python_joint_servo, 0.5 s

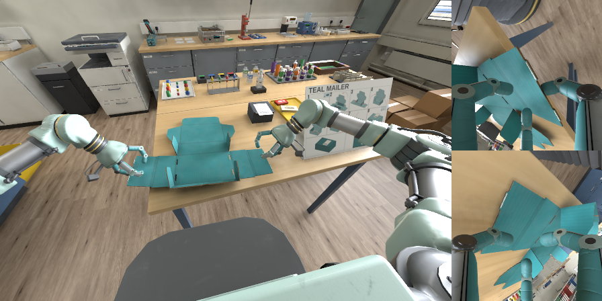R joints 73 61 -78 95 -86 79 94, 496 -244 53, 2 64 -77, 2 77 64, 45, tips 0 -31 132, 26 15 132, -27 15 132. L joints 72 53 -70 94 -106 94 97, 511 235 44, -1 -47 -88, 2 88 -47, 46, tips 0 31 133, 26 -16 133, -27 -16 133. Torso joints 325. Base. Head -11 46. Camera 105 -16 511, 68 -14 -72, -19 -98 0
right.servo_j([1.281, 1.061, -1.353, 1.650, -1.499, 1.385, 1.647])
right.gripper.move(0.045)
right.move_thumb(0.000, -0.031, 0.132)
right.move_index(0.026, 0.015, 0.132)
right.move_middle(-0.027, 0.015, 0.132)
left.servo_j([1.253, 0.930, -1.225, 1.632, -1.858, 1.649, 1.691])
left.gripper.move(0.046)
left.move_thumb(0.000, 0.031, 0.133)
left.move_index(0.026, -0.016, 0.133)
left.move_middle(-0.027, -0.016, 0.133)
torso.move(0.325)
base.move(0.000, 0.000, 0.000)
head.move(-0.195, 0.799)

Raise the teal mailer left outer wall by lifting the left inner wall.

right.servo_j([1.492, 0.909, -1.444, 1.639, -1.603, 1.543, 1.611])
right.gripper.move(0.075)
right.move_thumb(0.000, -0.048, 0.147)
right.move_index(0.039, 0.023, 0.145)
right.move_middle(-0.039, 0.023, 0.146)
left.servo_j([1.219, 0.908, -1.234, 1.596, -1.863, 1.615, 1.667])
left.move_index(0.027, -0.016, 0.132)
left.move_middle(-0.027, -0.015, 0.132)
